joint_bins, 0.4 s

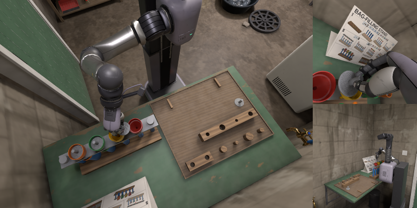R joints 149 99 65 110 -115 -100 43, 392 -462 315, 0 1 -100, 76 -65 -1, 4, tips 13 29 104, 20 46 105, 5 45 104, -8 36 47. Torso joints 812. Base. Camera 574 -400 869, -33 15 -93, 49 87 -3

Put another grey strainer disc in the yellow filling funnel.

123 137 127 125 117 135 126 0 128 125 129 128 128 128 128 130 129 128 128 128 128 128 128 128
